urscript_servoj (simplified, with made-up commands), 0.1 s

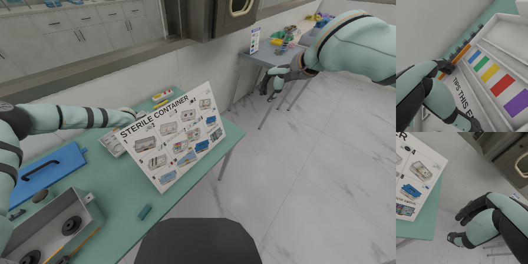R joints 84 81 -56 118 104 -85 70, 501 -221 319, 0 0 -100, 97 26 0, 23, tips 13 21 105, 18 57 106, 4 57 106. L joints 85 57 -110 82 74 -71 137, 581 362 23, 0 0 -100, -61 -79 0, 81, tips 12 25 93, 18 -108 91, 4 -107 93. Torso joints 241. Base. Head 0 44. Camera 143 0 580, 62 0 -78, 0 -100 0
right: servoj([1.4709, 1.4138, -0.9693, 2.0553, 1.8193, -1.4844, 1.2271])
right: rq_move(181)
right: set_thumb([0.013, 0.021, 0.105])
right: set_index([0.018, 0.057, 0.106])
right: set_middle([0.004, 0.057, 0.106])
left: servoj([1.4888, 1.0018, -1.9137, 1.4382, 1.2953, -1.2354, 2.3914])
left: rq_move(0)
left: set_thumb([0.012, 0.025, 0.093])
left: set_index([0.018, -0.108, 0.091])
left: set_middle([0.004, -0.107, 0.093])
set_torso([0.241])
set_base([0.000, 0.000, 0.0000])
set_head([0.0014, 0.7688])

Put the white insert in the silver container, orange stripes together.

right: servoj([1.4702, 1.4152, -0.9690, 2.0570, 1.8189, -1.4835, 1.2273])
right: set_thumb([0.012, 0.021, 0.105])
left: servoj([1.5555, 1.0659, -1.8956, 1.5129, 1.3599, -1.3002, 2.3695])
left: set_thumb([0.016, 0.049, 0.065])
left: set_index([0.018, -0.118, 0.083])
left: set_middle([0.003, -0.126, 0.079])
set_base([0.000, 0.000, -0.0004])
